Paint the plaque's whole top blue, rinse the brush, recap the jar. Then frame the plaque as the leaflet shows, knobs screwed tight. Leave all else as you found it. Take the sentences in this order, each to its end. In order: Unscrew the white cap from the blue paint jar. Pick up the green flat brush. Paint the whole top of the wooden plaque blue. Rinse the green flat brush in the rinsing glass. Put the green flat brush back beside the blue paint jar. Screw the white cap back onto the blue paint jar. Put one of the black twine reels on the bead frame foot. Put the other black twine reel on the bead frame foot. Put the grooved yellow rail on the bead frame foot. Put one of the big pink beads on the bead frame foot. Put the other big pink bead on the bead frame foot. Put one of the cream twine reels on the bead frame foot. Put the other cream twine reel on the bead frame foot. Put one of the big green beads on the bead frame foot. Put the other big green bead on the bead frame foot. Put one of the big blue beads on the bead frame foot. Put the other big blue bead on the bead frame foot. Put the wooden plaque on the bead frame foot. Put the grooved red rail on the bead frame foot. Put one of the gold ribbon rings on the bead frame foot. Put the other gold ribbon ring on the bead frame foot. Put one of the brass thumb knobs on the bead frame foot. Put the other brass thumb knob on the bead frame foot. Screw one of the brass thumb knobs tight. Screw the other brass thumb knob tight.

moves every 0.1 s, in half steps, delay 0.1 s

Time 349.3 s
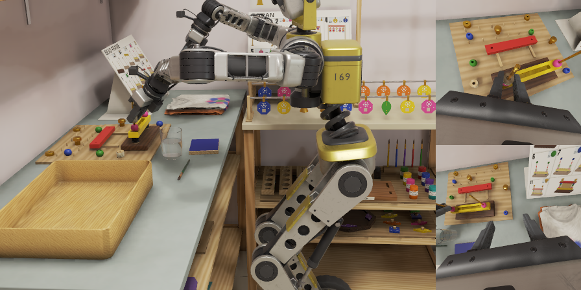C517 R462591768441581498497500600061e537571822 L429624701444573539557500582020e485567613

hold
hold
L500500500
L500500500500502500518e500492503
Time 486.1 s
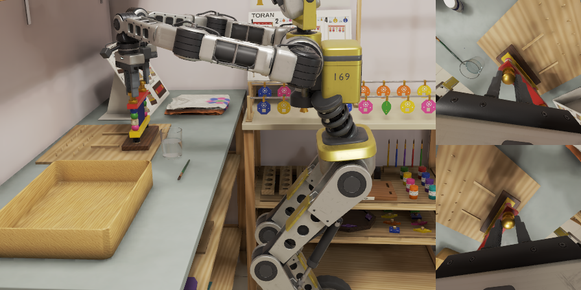C517 R433603740500600500589500545027e495562774 L431603700500600500470500595027e480557648

R500502503500598500500 L500502500499598501500
R500502503500596500500 L500502500500598500500
R500502503500596500500 L500502500500596500500
R501502501501598499500 L500502500500596500500
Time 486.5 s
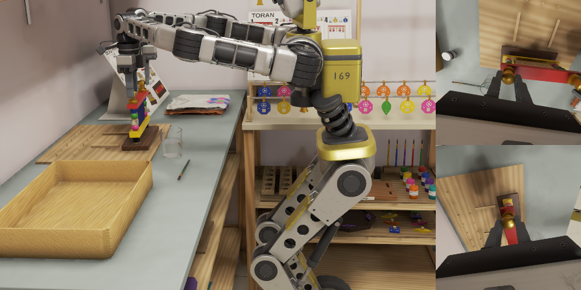C517 R433603740500600500598500482027e495562774 L431603700500600500535500594027e480558647

R501502501501592499500 L500502500500590500500
R501502501500556500500 L500502500500556500500
R501502501500518500500 L500502500500520500500
hold
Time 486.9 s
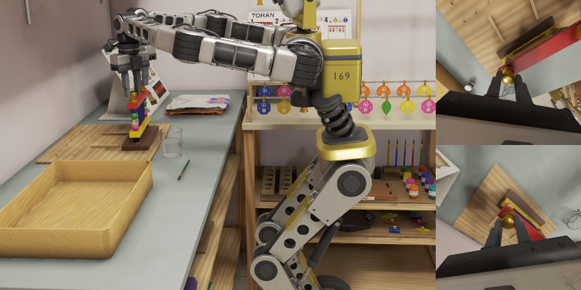C517 R433603740499600500575500434027e496562775 L431603700500600500577500564027e480559647

hold
R501502501501460499510 L500502500500454500510
R501502501501420499500 L500502500500410500500
R500500500500406500500 L499498501500396500500
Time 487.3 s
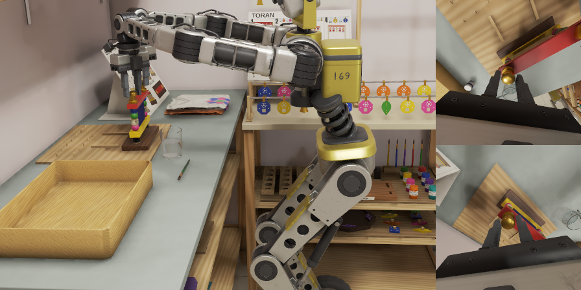C517 R433604740500600500587500451037e495562774 L431604700500600500560500580037e480559647

R500498500500404500500 L500498500500394500500
R501500501500406500500 L500500500500394500500
R500500500500414500500 L500500500500396500500
R500500500500446500500 L500500500500396500500
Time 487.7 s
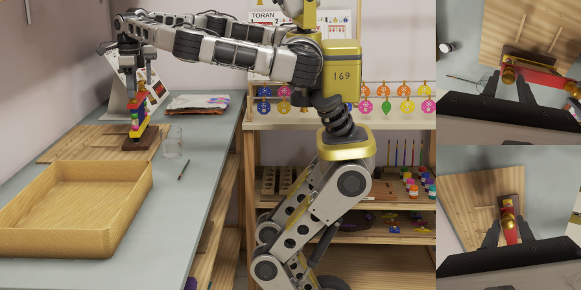C517 R434603740500600500598500520037e495562775 L431603700500600500484500599037e480558648

L500500500500396500500
R500500500500498500500 L500498500500396500500e504488501
L500498500500396500500
L500500500500394500500
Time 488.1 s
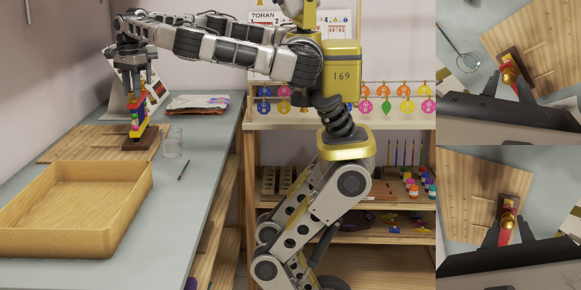C517 R434604740500600500593500536037e495562774 L431603700500600500418500557037e480556648

L500500500500394500500
L500500500500396500500
L500500500500404500500
L500500500500440500500
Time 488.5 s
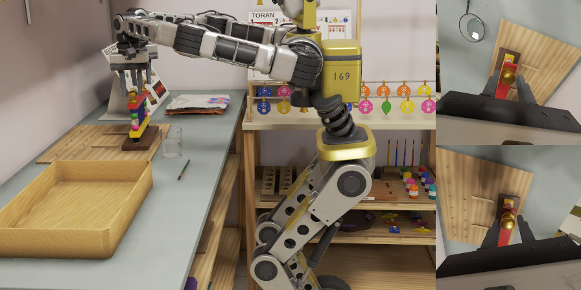C517 R434603740500600500594500535037e495562774 L431603700500600500402500481037e481555648

hold
hold
L500500500500500500500
R500500500500500500463 L500500500500500500463
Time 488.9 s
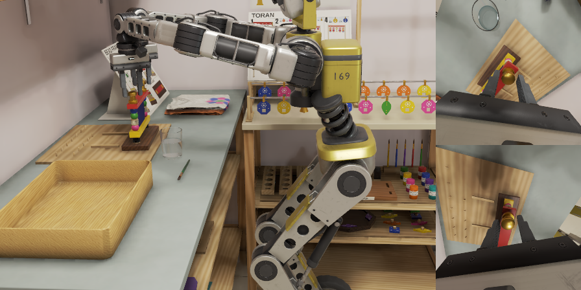C517 R434603740500600500594500535037e495562774 L431603700500600500407500464037e481555648

hold
hold
hold
R500500500500512500500 L500500500500514500500
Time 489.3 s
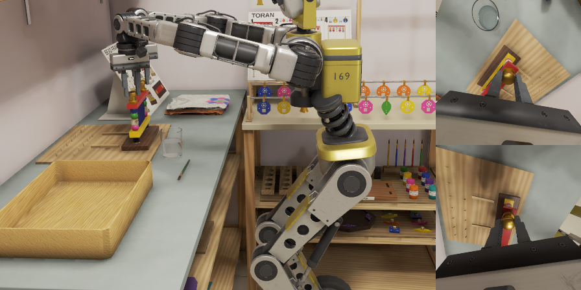C517 R434603740500600500594500535026e495562774 L431603700500600500407500464026e481555648

R500500500500536500500 L500500500500538500500
R500500500500554500500 L500500500500554500500
R500500500500560500500 L500500500500558500500
R500500500500546500500 L500500500500544500500
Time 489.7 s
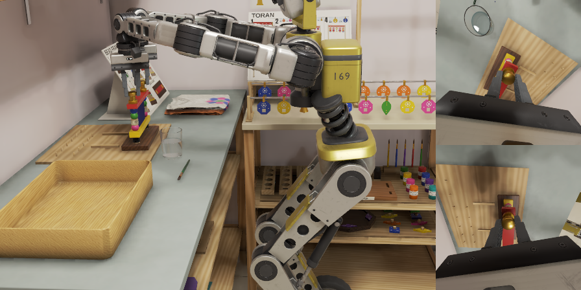C517 R434603740500600500600500506026e495562774 L431603700500600500400500494026e480555648

R500500500500520500500 L500500500500520500500
hold
hold
R500500500500524500500 L500500500500524500500
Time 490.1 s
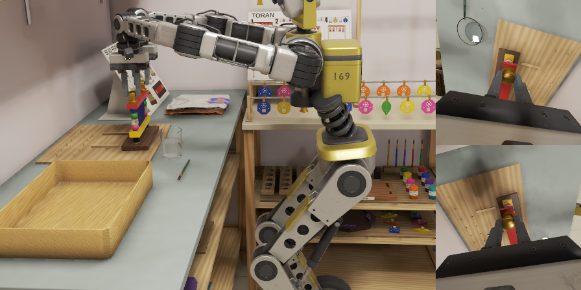C517 R434603740500600500600500491026e495562774 L431603700500600500400500508026e480556648

R500500500500546500500 L500500500500548500500
R500500500500554500500 L500500500500554500500
R500500500500550500500 L500500500500550500500
R500500500500532500500 L500500500500532500500
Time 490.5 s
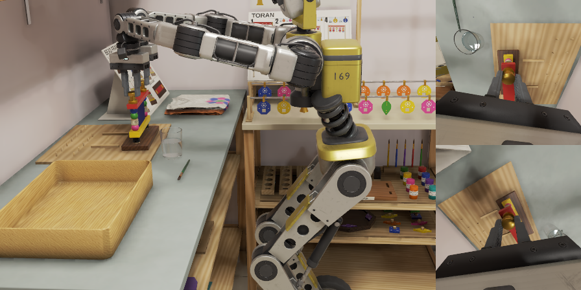C517 R434603740500600500590500456026e496562775 L431603700500600500410500544026e480556648

hold
hold
R500500500500496500500 L500500500500498500500
R500500500500486500511 L500500500500488500511
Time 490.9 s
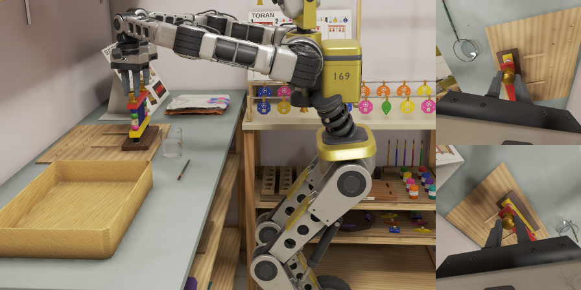C517 R434603740500600500588500452026e496562775 L431603700500600500412500548026e480556648

R500500500500450500500 L500500500500456500500
R500500500500416500500 L500500500500426500500
R500500500500402500500 L500500500500416500500
R500500500500398500500 L500500500500414500500
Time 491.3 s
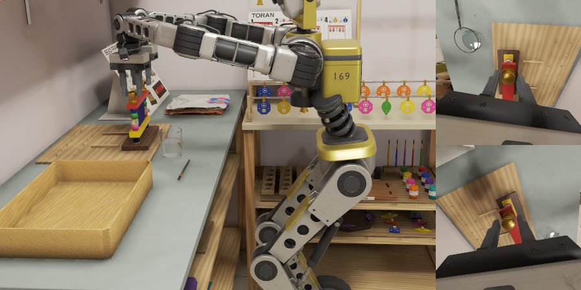C517 R434603740500600500600500504037e495562774 L431603700500600500400500503037e480556648

R500500500500398500500 L500500500500412500500
R500500500500398500500 L500500500500418500500
R500500500500398500500 L500500500501450501500
R500500500500398500500
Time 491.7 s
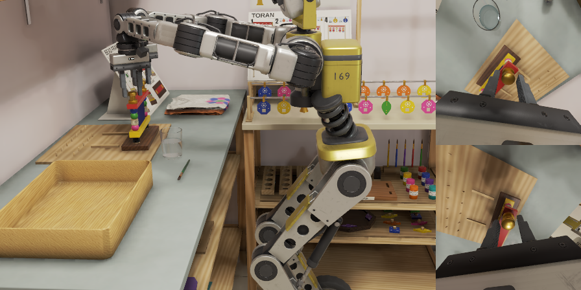C517 R434603740500600500574500567037e495562774 L431603700500600500412500452037e481555648

R499500499500398500500
R499500499500398500500
R500500500500398500500
R500500500500398500500
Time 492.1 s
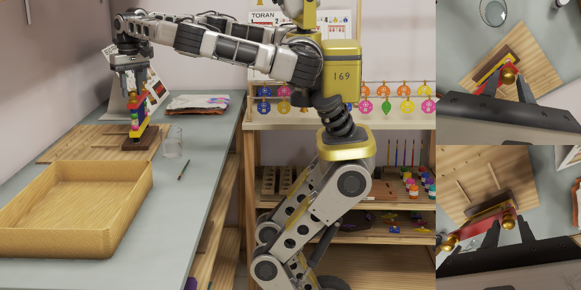C517 R433603740500600500505500600037e495563774 L431603700499600500414500449037e481555648

R500500500500398500500
R500500500500406500500
R500500500499442501500
R500500500499488501488 L500500500500506500488
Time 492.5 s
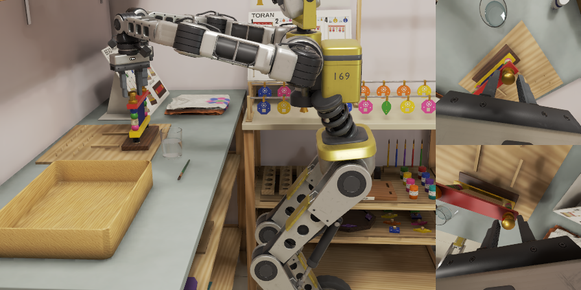C517 R433603740500600500439500579037e495563774 L431603700499600500414500449037e481555648

R500500500500538500500 L501500501500540500500
R500500500500578500500 L500500500500578500500
R500500500500596500500 L500500500500596500500
R501502501500598500497 L501500501500598500500
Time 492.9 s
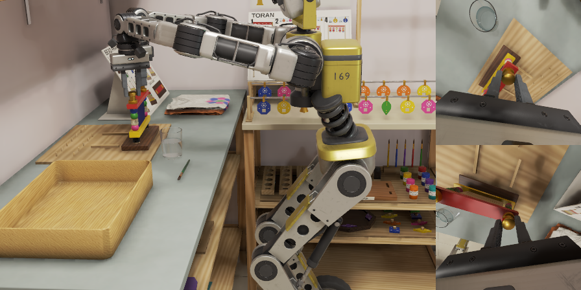C517 R433603740500600500471500596028e495563774 L431603700500600500401500487028e480556647

R500502500500598500500 L501500501500598500500
R500502500500598500500 L501502501499598499500
R500502500500598500500 L500502500499598499500
R500500500500598500500 L500502500500598500500
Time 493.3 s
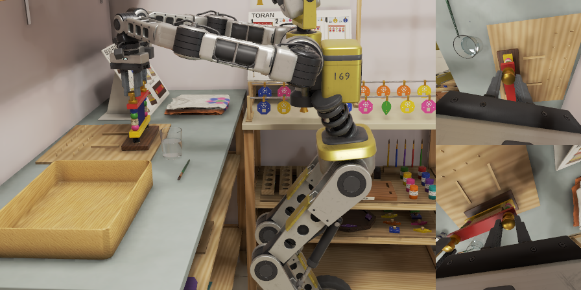C517 R434603740500600500543500590028e495563775 L431603700500600500418500557027e480557648

R500500500500600500500 L500502500500598500500
R500500500499600499500 L500500500500598500500
R500500500499598499500 L500500500500600500500
R500500500500598500500 L499500499500600500500
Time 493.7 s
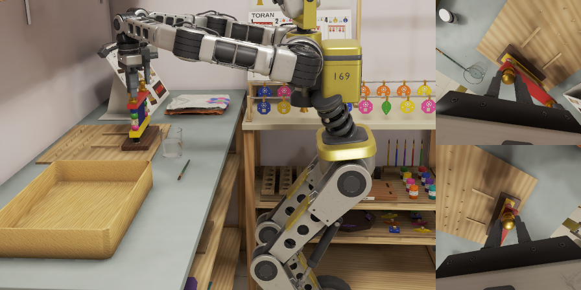C517 R434603740500600500593500537028e495562774 L431603700500600500479500598028e480558648

R499500499500598500500 L500502500500598500500
R499502499500598500500 L500502500500598500500
R499502499500598500500 L500502500500598500500
R499502501500592500500 L499502501501592499500
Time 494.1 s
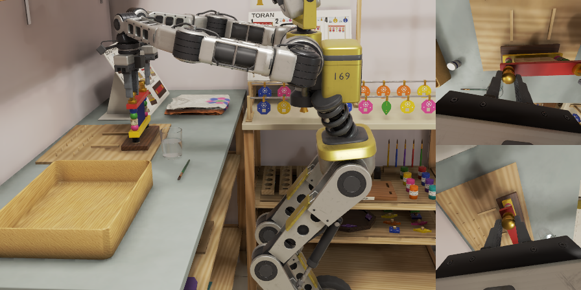C517 R434603740500600500593500464028e495562774 L431603700500600499551500586028e480559648

R499500501500558500500 L500502503501558499500
R499500501500514500510 L501502501501512501509
R499500501500464500500 L501500501501458501500
R499500501500424500500 L500500500500416500500
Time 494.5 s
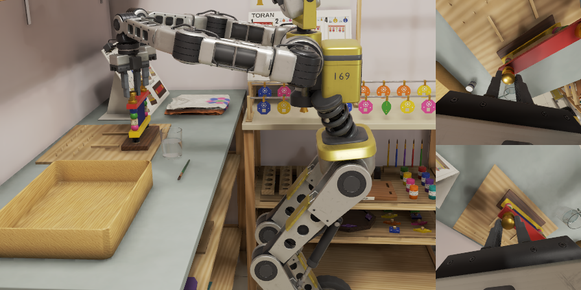C517 R434604740500600500579500439038e495562774 L431604700500600500572500569037e479559647

R500500500500408500500 L500500500500398500500
R501500499501406501500 L500500500500396500500e501492501
R501500499500406500500 L499500499500396500500
R500500500500414500500 L500498500500396500500
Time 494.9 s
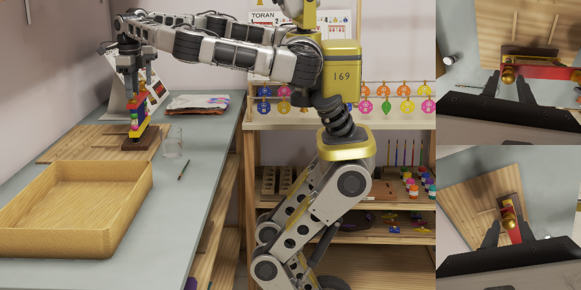C517 R434604740500600500600500504038e495562774 L431604700500600500505500600037e480558647

R500500500500448500500 L500500500500396500500
R500500500500482500500 L500500500500394500500
L500500500500394500500
L500500500500396500500
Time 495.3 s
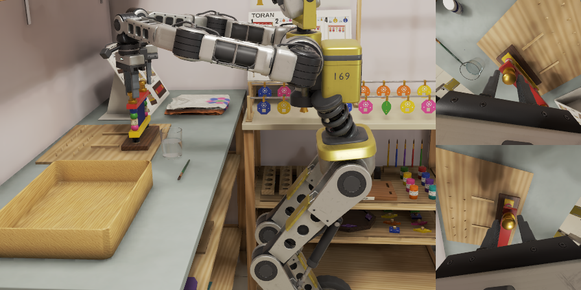C517 R434603740500600500593500536038e495562774 L431604700500600500431500572037e480557648

L500500500500396500500
L500500500500396500500
L500500500500396500500
L500500500500402500500e503488503
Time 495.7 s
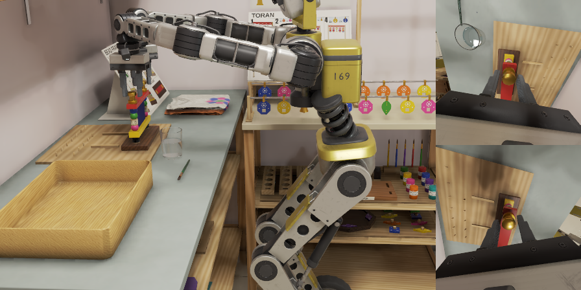C517 R434604740500600500593500535038e495563774 L431604700500600500400500501037e480556648

L500500500500440500500
L500500500500480500500
L500500500
hold
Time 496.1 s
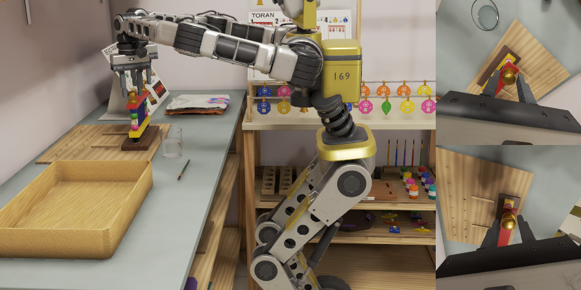C517 R434604740500600500594500535038e495562774 L431604700500600500407500464037e481555648

hold
R500500500500500500463 L500500500500500500463
hold
hold
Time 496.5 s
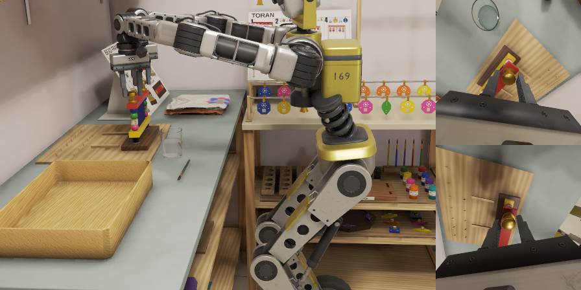C517 R434604740500600500594500535026e495562774 L431603700500600500407500464026e481555648

hold
R499500499499504501500 L500500500501504499500
R499500499499524501500 L500500500501526499500
R499500499499548501500 L501500501500548500500
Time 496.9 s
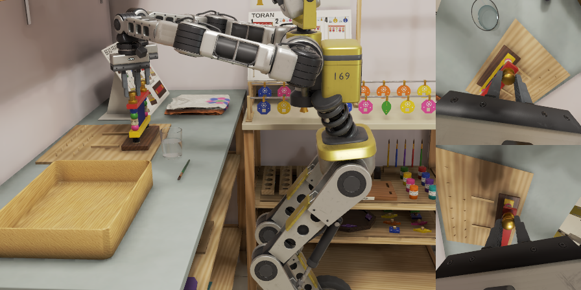C517 R434604740500600500596500529026e495562774 L431603700500600500404500471026e481555648

R499500499499560501500 L501500501500558500500
R497500500500558500500 L501500501500558500500
R497500500500538500500 L501500501500538500500
R497500500499516501500
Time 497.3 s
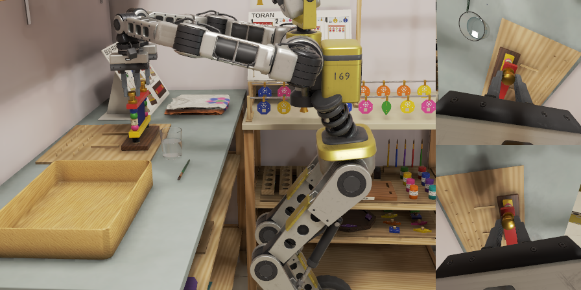C517 R434604740501600500600499495026e495562774 L431603700499600500400499505026e480555648

hold
hold
R497500500500526503500 L503500500501528499500
R497500500500550503500 L503500500500550497500
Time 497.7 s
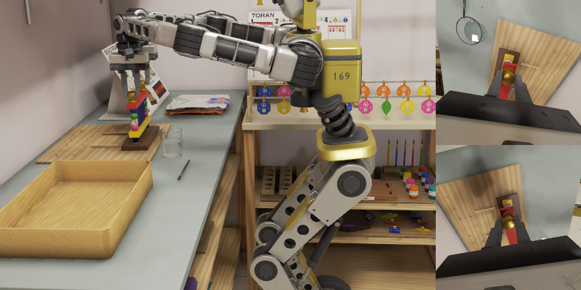C517 R434604740501600500600499490026e495562775 L431603700499600500400499509026e480556647

R497500500500558500500 L503500503499558499500
R497500500500556500500 L503500503500556500500
R497500503501538501500 L504500501500536500500
hold
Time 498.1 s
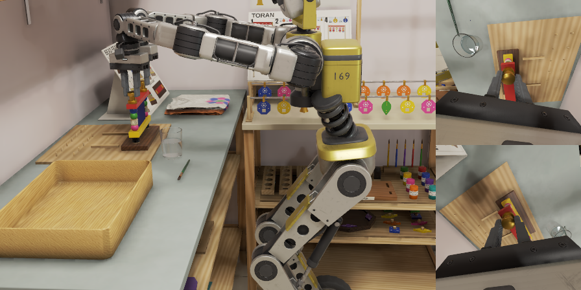C517 R434603740501600500589499455026e495562774 L431603700500600500411500545026e480556648

R497500503
hold
hold
R497500503499498501500 L503502500499498499500
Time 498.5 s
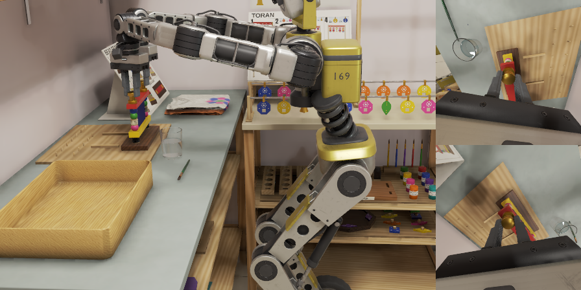C517 R434603740501600500588500453026e495562774 L431603700500600500412499547026e480556648

R497500503499492501524 L503502500499492499524
hold
L499500499
hold
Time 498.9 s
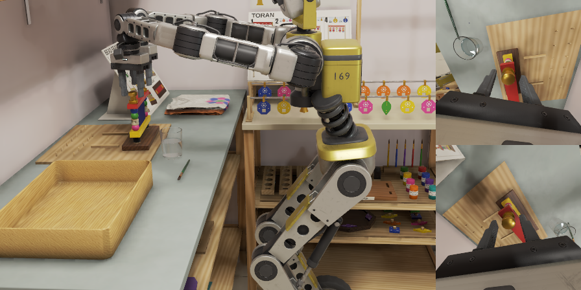C517 R433604740500600500590500455050e495562774 L431604700500600500410500544050e480556648

hold
hold
R501482501 L500480500
R504462507500500500511 L503462494500500500511
